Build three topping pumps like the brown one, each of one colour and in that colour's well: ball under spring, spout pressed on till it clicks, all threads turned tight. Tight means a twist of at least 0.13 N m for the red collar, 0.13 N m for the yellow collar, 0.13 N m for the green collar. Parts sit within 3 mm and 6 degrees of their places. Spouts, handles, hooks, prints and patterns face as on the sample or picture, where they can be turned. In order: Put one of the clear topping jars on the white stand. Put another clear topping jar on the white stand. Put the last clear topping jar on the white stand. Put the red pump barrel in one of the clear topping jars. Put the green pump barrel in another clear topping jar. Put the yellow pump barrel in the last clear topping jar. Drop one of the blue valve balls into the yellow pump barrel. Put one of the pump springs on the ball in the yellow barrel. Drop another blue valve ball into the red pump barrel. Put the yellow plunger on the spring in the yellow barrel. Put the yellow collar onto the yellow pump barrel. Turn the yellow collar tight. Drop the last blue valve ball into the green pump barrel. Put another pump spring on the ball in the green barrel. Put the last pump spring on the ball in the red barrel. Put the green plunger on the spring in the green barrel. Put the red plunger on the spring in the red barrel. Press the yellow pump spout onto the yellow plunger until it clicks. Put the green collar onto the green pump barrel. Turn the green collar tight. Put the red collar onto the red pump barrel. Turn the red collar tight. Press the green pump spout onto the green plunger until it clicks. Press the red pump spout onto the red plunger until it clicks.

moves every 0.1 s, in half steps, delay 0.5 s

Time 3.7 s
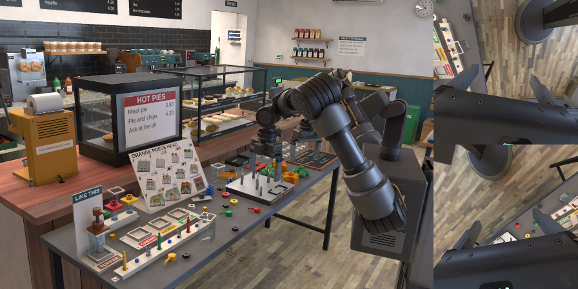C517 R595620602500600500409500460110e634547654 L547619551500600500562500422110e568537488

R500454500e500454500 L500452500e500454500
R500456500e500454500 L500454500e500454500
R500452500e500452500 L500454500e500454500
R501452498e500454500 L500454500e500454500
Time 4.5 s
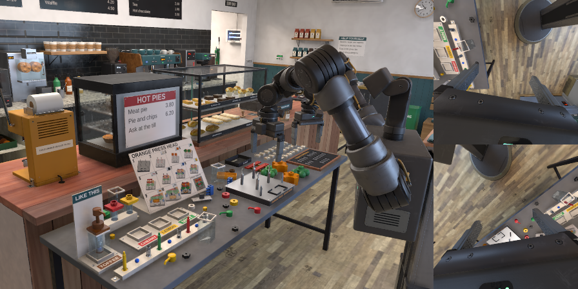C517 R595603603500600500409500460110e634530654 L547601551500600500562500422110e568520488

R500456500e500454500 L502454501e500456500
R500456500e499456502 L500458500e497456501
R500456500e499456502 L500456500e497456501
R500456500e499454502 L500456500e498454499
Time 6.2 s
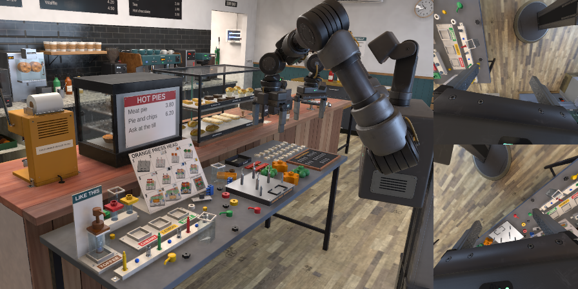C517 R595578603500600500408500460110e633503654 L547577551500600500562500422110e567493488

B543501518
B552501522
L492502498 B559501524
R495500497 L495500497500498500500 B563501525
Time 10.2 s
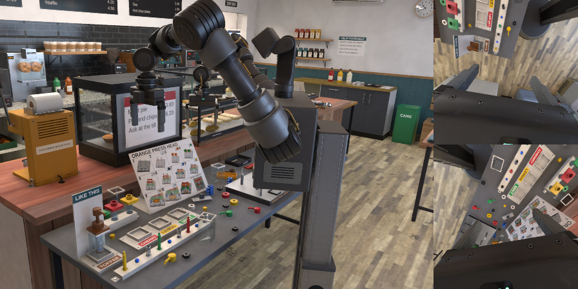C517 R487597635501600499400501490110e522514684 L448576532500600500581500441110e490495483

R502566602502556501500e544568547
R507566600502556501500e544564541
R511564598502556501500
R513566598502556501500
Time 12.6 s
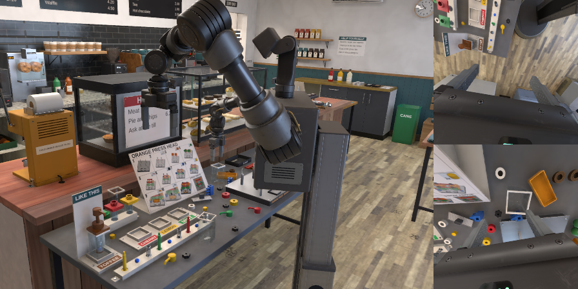C517 R506674746501600499554500584082e549574713 L457577525500600500581500441110e493495471

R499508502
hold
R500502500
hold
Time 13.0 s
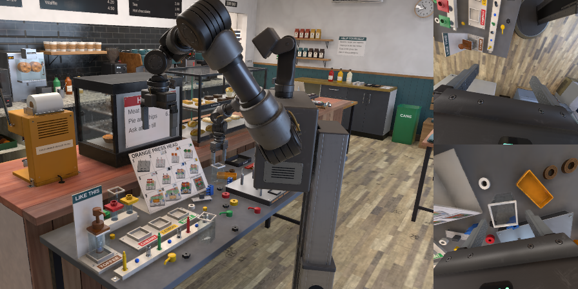C517 R509682754500600500568500574082e542580711 L457577525500600500581500441110e493495471

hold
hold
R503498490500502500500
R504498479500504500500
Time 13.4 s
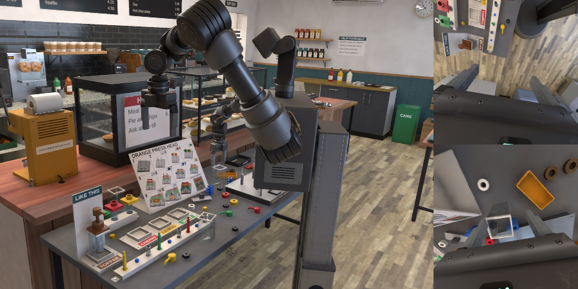C517 R509683754500600500568500574082e542581711 L457577525500600500581500441110e493495471

R506496470499506502500
R506496465499508502500
R507496468500508500500
R504498475500506500500
R502498483
R501498489500502500500
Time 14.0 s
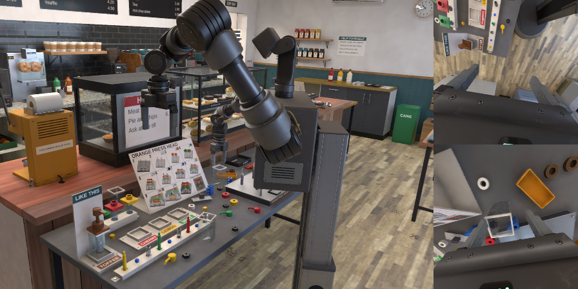C517 R509683752500600500568500573082e544580712 L457577525500600500581500441110e493495471

hold
R502500496
hold
hold
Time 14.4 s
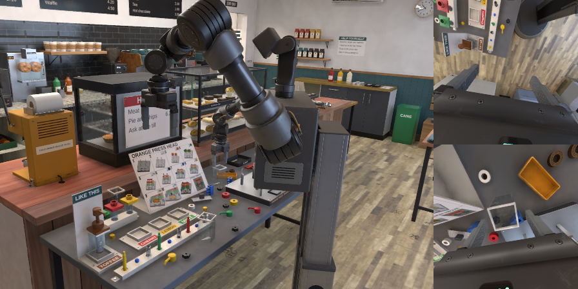C517 R510683746500600500572500570082e549578713 L457577525500600500581500441110e493495471

hold
R498510499
R498520499
R500532500498502499500
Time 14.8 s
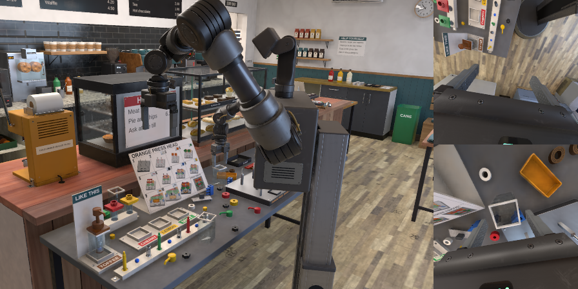C517 R511683745500600500572500569082e551578713 L457577525500600500581500441110e493495471

R502536501
R501534498
R500528500
R501516498
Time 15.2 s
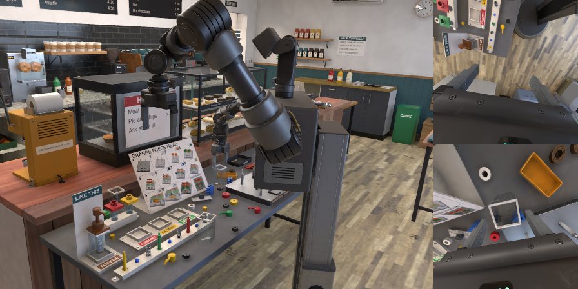C517 R511684745500600500572500569082e551578713 L457577525500600500581500441110e493495471

hold
hold
R500498500502500501475
hold
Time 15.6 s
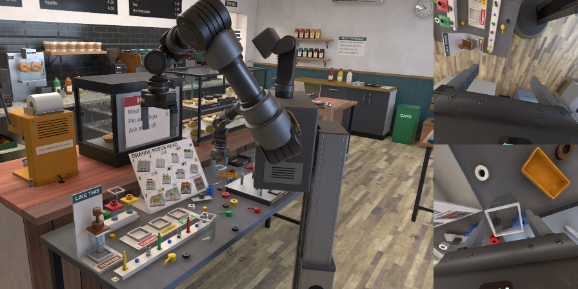C517 R511690745500600499573500568082e547581712 L457577525500600500581500441110e493495471

hold
hold
hold
hold
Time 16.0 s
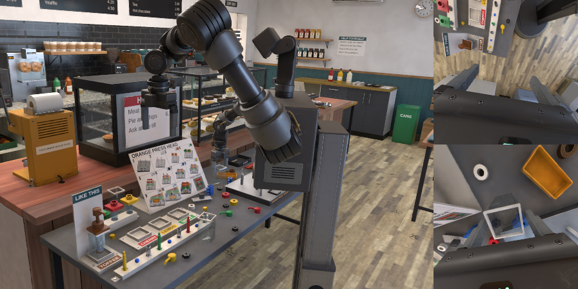C517 R511692745500600499573500568082e546582712 L457577525500600500581500441110e493495471

R500498500
R500486500500500500496
R500472500
R500448500
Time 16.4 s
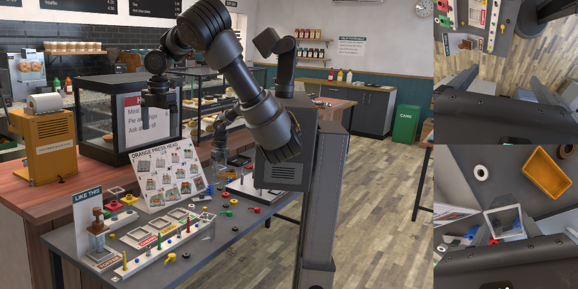C517 R511692745500600500573500568061e546582712 L457577525500600500581500441110e493495471

R501430498
R498422495
R495426488
R483444467498498499500
R470464440498496499500
R458482414500496500500
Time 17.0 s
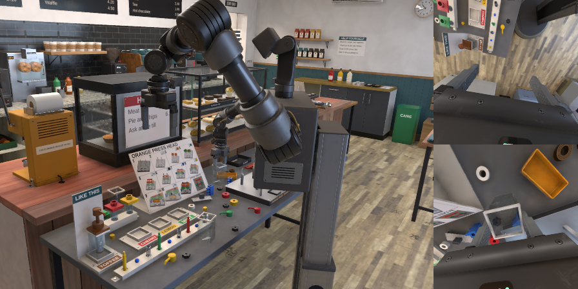C517 R511687745500600500573500568061e549579713 L457577525500600500581500441110e493495471

R451492399500496500500
R446498390500494500500e473494500
R446502390e459494497
R446504390497496501500
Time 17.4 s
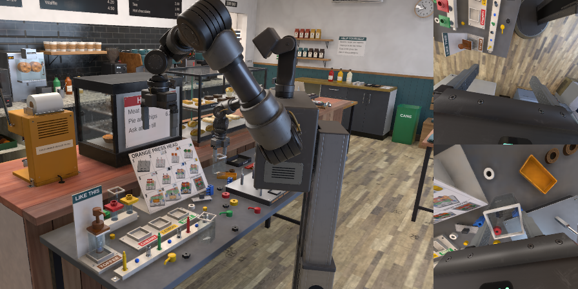C517 R510673742500600500573500569061e555575713 L457577525500600500581500441110e493495471

R447508388497496501500
R449510389498494499500
R450510391500494500500
R446508390500494500500
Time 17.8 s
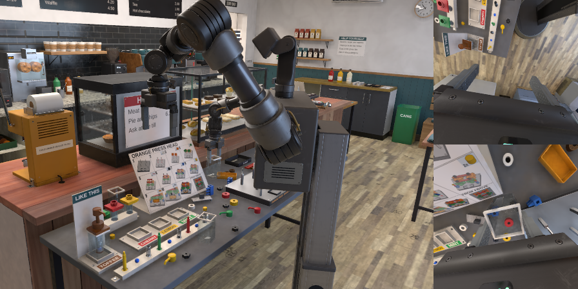C517 R501671724500600500571500571061e554574713 L457577525500600500581500441110e493495471

R446508390e413502474
R448508391498496499500
R447508392500494500500
R446508390499494502500
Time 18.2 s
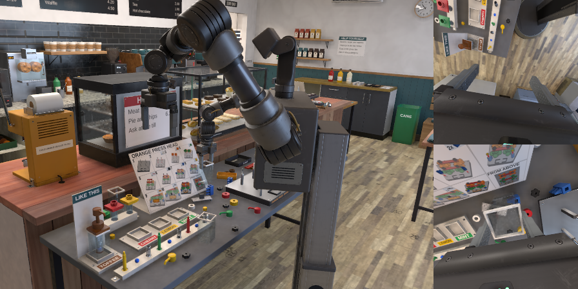C517 R490672703500600500568500573061e543574712 L457577525500600500581500441110e493495471

R448510391499496502500
R448510391498496499500
R450508391498494499500e409512436
R455508403e420510437
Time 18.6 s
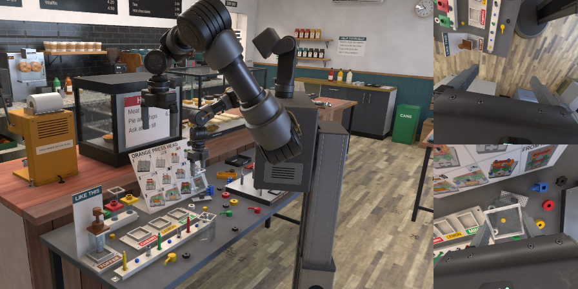C517 R480674682500600500566500575061e527575707 L457577525500600500581500441110e493495471

R460510419499496502500e436506445
R474514444e455512457
R486514466
R494514486500500500500
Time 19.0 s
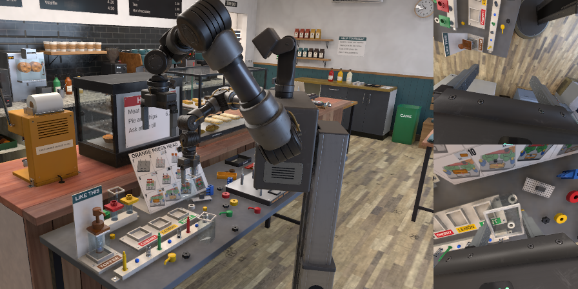C517 R470676661500600500564500577061e509578698 L457577525500600500581500441110e493495471

R496512494
R498508499
R498504499
hold
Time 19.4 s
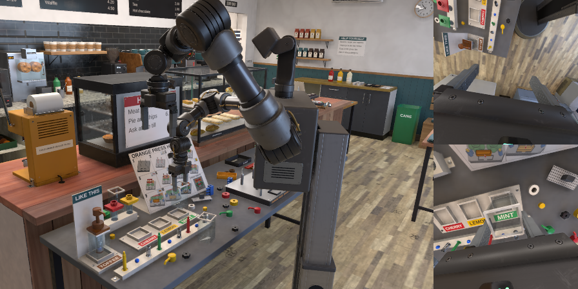C517 R462678645500600499561500579061e496580687 L457577525500600500581500441110e493494471

R501500498
hold
hold
hold
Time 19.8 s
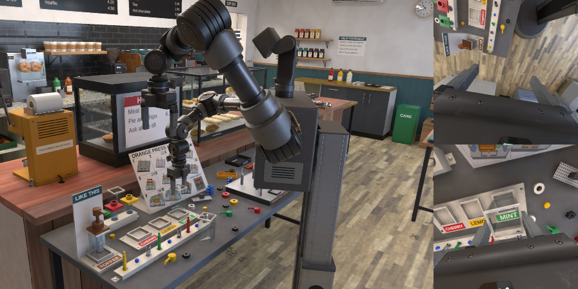C517 R461681643500600499561500579061e494582685 L457577525500600500581500441110e493494471

R501506498
R502514496
R502520496502498501500
R502522496
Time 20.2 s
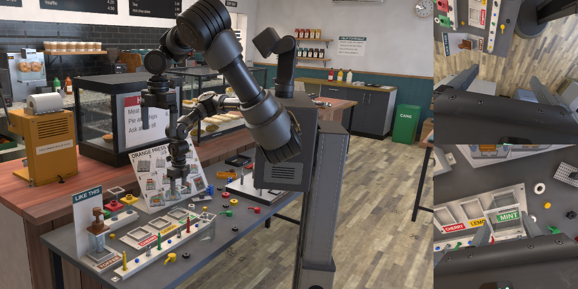C517 R461681643500600499561500579061e494582685 L457577525500600500581500441110e493494471

R501522498
R501520498
R500518500
R500516500
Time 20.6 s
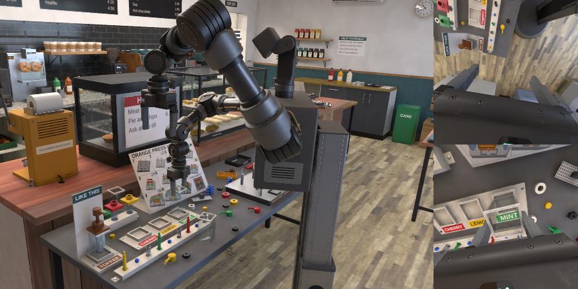C517 R461683643500600499561500579061e494582684 L457577525500600500581500441110e493494471

R500510500
hold
hold
hold
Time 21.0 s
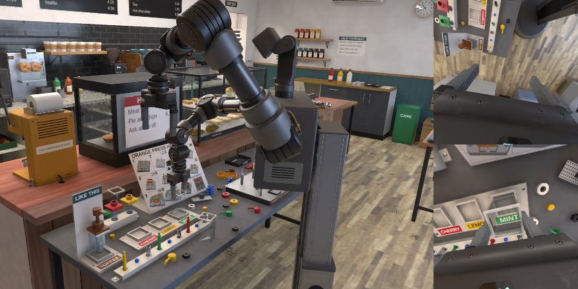C517 R461687642500600500561500580061e493585683 L457577525500600500581500441110e493494471

R500502500500500500519
hold
hold
hold
hold
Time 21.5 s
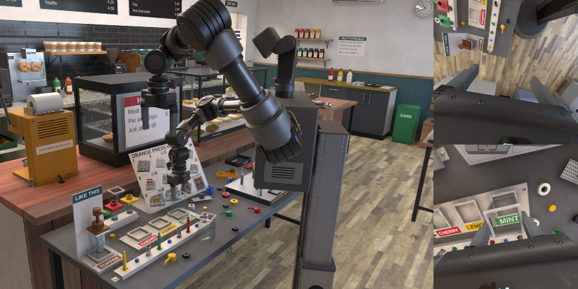C517 R461688642500600500561500580061e493587683 L457577525500600500581500441110e493494471

hold
hold
R502488501500498500500
R502474501
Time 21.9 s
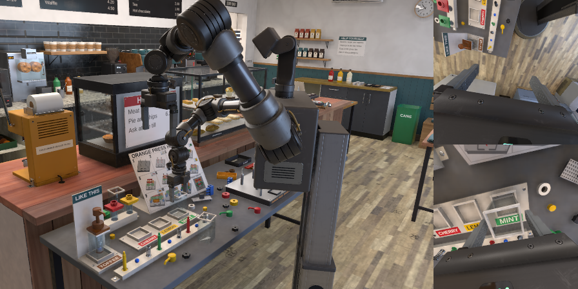C517 R461689642500600500561500580080e493587682 L457577525500600500581500441110e493494471

R501452498
R504442493
R515448479500498500500
R530466459500496500500
R546486436500492500500
R560498418501490498500
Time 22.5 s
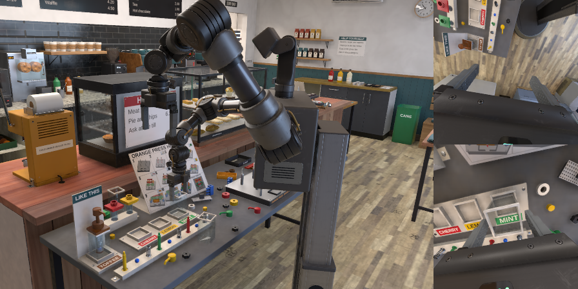C517 R461687642500600500560500580080e493585683 L457577525500600500581500441110e493494471

R567504408499490497500e459512448
R566504406500490500500
R566504406500490500500
R569504405498490499500e445502414
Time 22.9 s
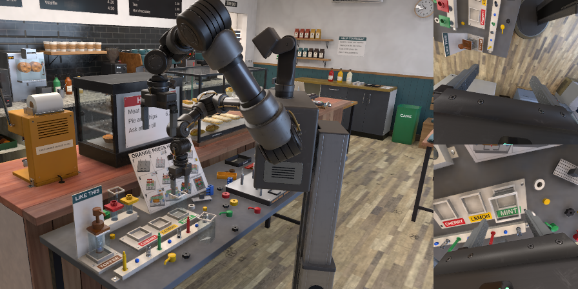C517 R464677639499600500559500581080e493580684 L457577525500600500581500441110e493494471

R570504406498490499500e444502402
R566504410500488500500e448508395
R558506422501490498500e460520401
R545508438501492498500e467508414
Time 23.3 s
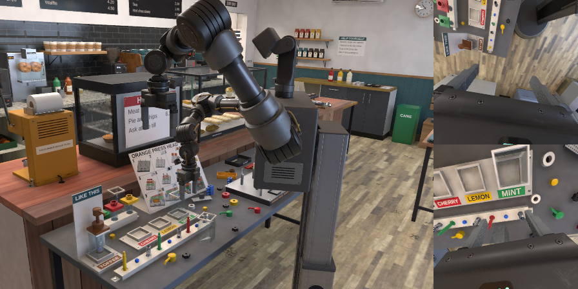C517 R476677622500600500554500584080e486582675 L457577525500600500581500441110e493495471

R532510458e477500435
R519514476e487502460
R508514488e495504479
R504512496
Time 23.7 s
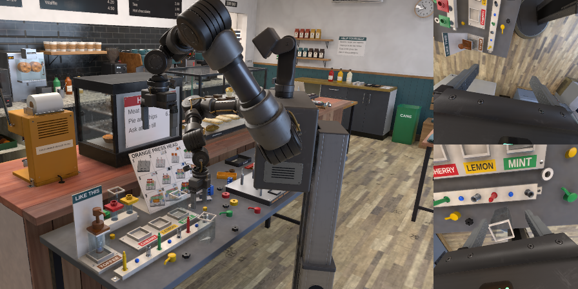C517 R489678604499600500548500588080e476584657 L457577525500600500581500441110e493494471

R501508498
hold
hold
hold
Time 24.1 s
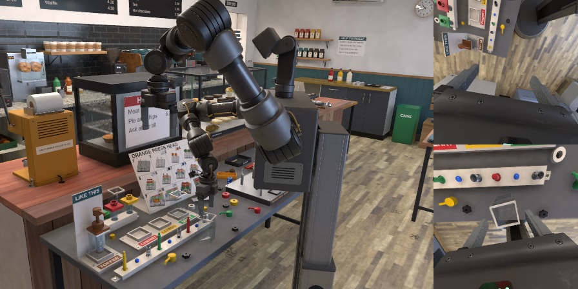C517 R495680595500600501544500590080e471585644 L457577525500600500581500441110e493495471

hold
R502510501498496499500
R503522499497494501500
R503534499
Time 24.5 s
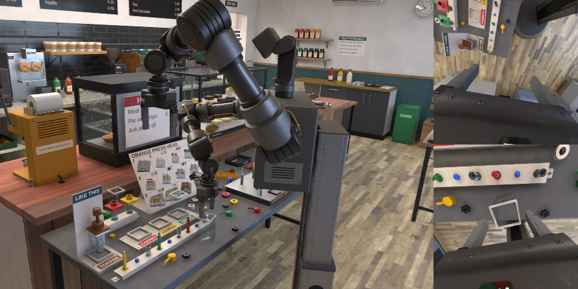C517 R496682594500600501544499590080e471587642 L457577525500600500581500441110e493495471

R500538500500498500500
R500536500
R500528500
R500516500
hold
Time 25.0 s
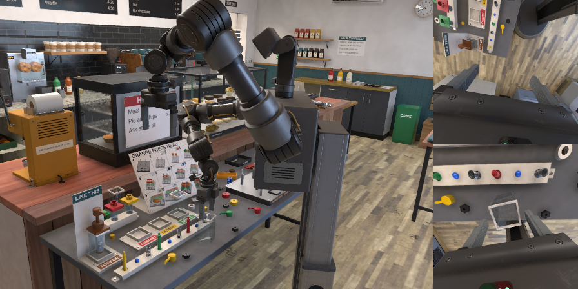C517 R496684594500600500543500590080e471588643 L457577525500600500581500441110e493495471

R502502501
R502500501500500500476
hold
hold
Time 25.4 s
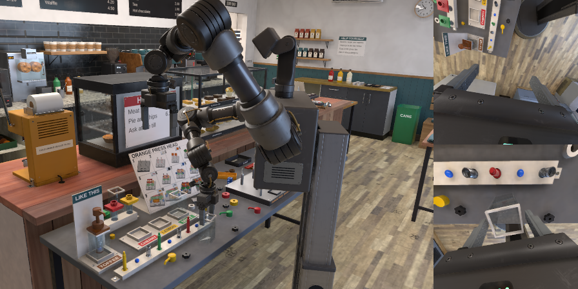C517 R496691594500600500542500591080e473594644 L457577525500600500581500441110e493495471

hold
hold
hold
R500498500
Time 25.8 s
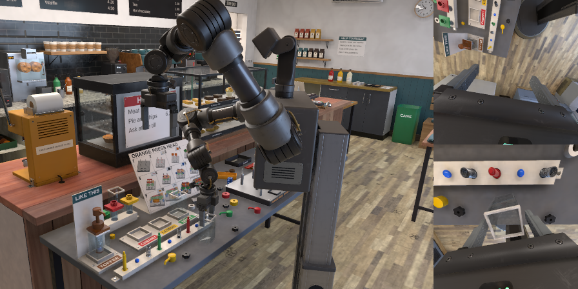C517 R496692594500600500542500591080e473595644 L457577525500600500581500441110e493495471

R501486498
R498470499
R494446499
R487424500500502500500
R473406500500504500500e487406500
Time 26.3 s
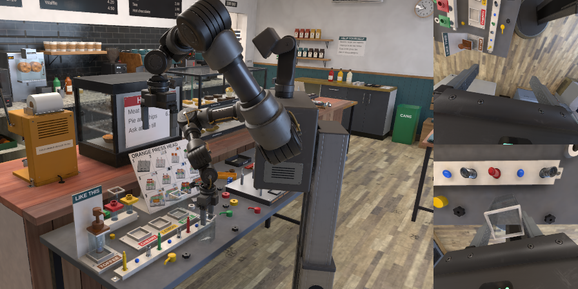C517 R496692594500600500542500591061e473595644 L457577525500600500581500441110e493495471

R458398499500508500500
R433410500500508500500
R413432499500510500500
R393464499500510500500
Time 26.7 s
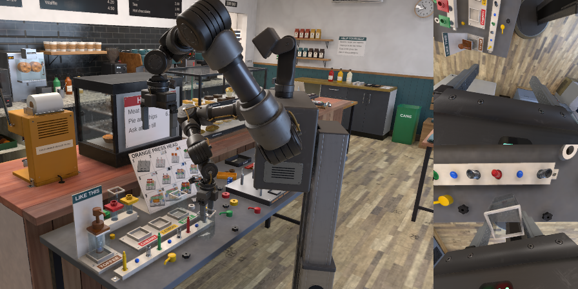C517 R495684594500600499542500591061e472591644 L457577525500600500581500441110e493495471

R384488499500510500500
R378508501500508500500
R377518498499508502500e495506484
R380530497501508503500e489514470
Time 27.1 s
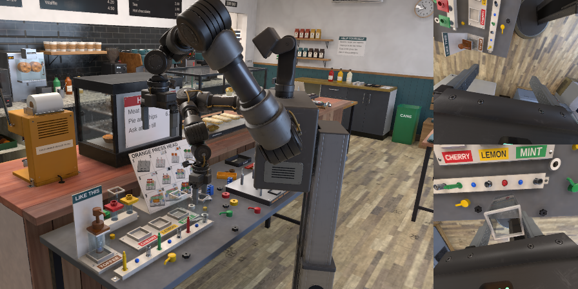C517 R486666594500600500546500589061e470573646 L457577525500600500581500441110e493494471

R382538498501508503500e486520457
R384544499501508503500
R386542500499508502500
R397542499499508502500
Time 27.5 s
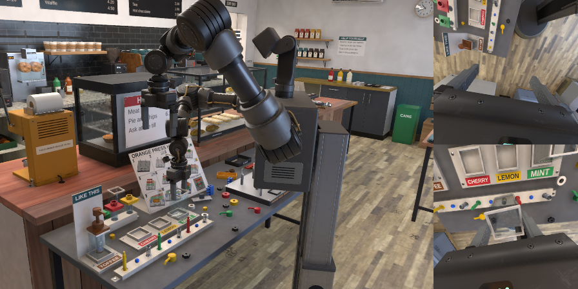C517 R463664594501600500552500586061e471568648 L457577525500600500581500441110e493494471

R415538499501506503500
R440532499501504503500
R464526500502504501500
R484522501
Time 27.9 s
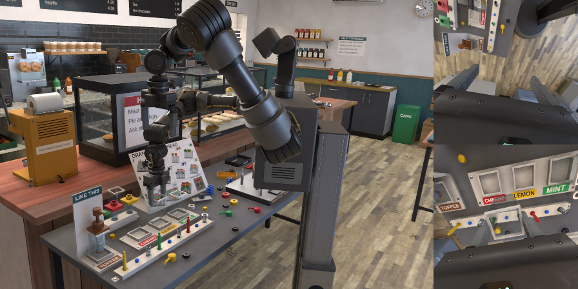C517 R441671594500600500556500583061e469571641 L457577525500600500581500441110e493495471

R494516499
R498510499
R500506500
hold
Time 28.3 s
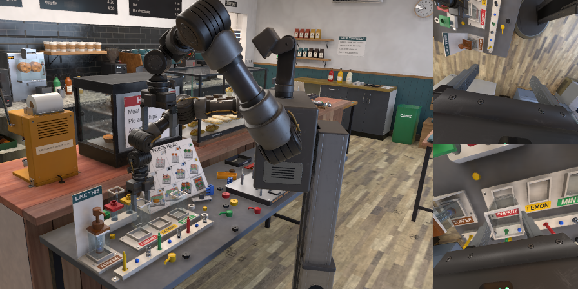C517 R426678594500600499559501580061e467578629 L457577525500600500581500441110e493494471

hold
hold
hold
hold
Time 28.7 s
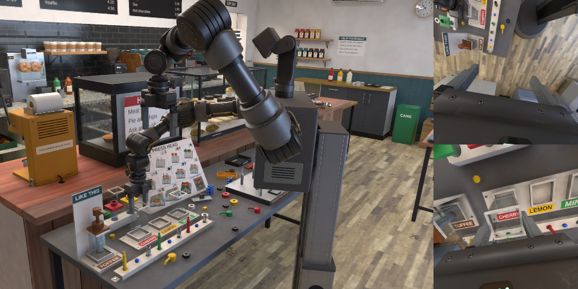C517 R424681594500600500560500580061e467581626 L457577525500600500581500441110e493494471

R500506500
R497512501
R499520502
R498520504
R501522503500502500500
R499520502
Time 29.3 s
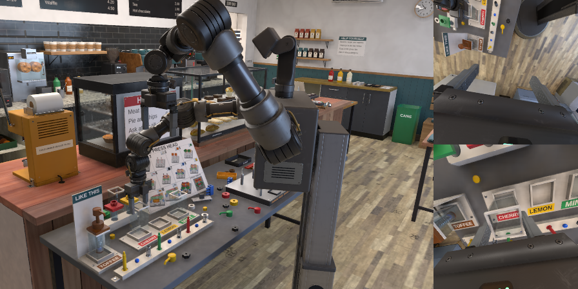C517 R424681594500600500560500580061e467582626 L457577525500600500581500441110e493495471

R500518500
R500514500
R500508500
hold
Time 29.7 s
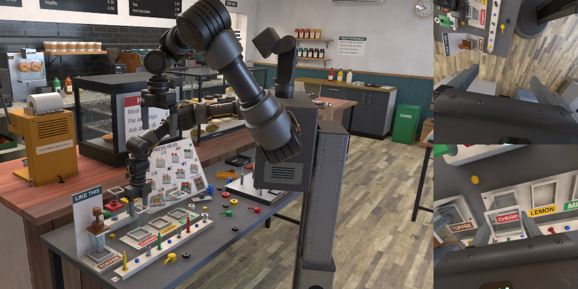C517 R424685594500600500560500580061e468584625 L457577525500600500581500441110e493495471

hold
R500500500500498500520
hold
hold
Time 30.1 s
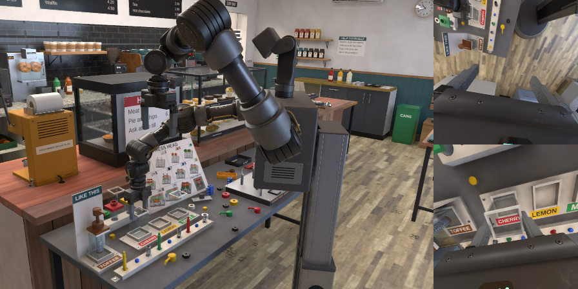C517 R424688594500600500561500579061e468587624 L457577525500600500581500441110e493494471

hold
hold
hold
hold
hold
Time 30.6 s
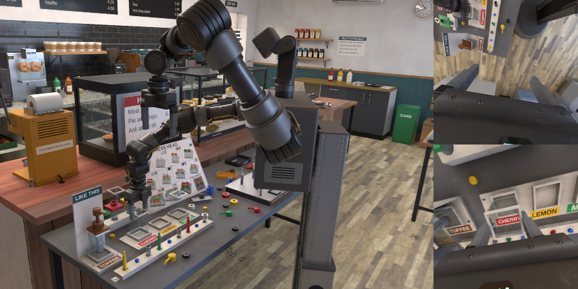C517 R424688594500600500560500580065e468587623 L457577525500600500581500441110e493494471

R500490500
R500476500
R500448500
R502426501
R502404501
R502394501
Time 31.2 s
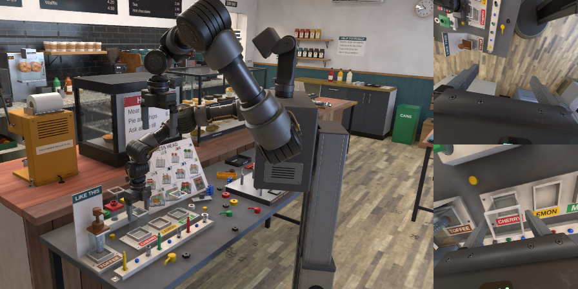C517 R424688594500600500560500580081e468587623 L457577525500600500581500441110e493495471

R500390500e500418518
R500390500
R500398500
R500410500500500500500
